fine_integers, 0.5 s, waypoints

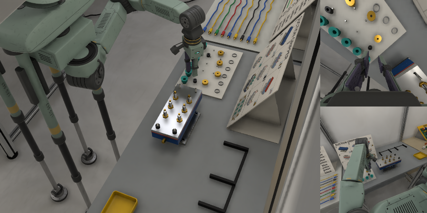R 524 275 935, 0 -1 -100, 78 -63 0, 25. Base. Camera 1073 -720 2029, -39 53 -75, 85 52 -8
52357,27505,93483,28279,13581,-37,2450,0,0,0

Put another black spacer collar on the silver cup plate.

52252,29456,90413,28296,13685,33,2450,-7,14,0
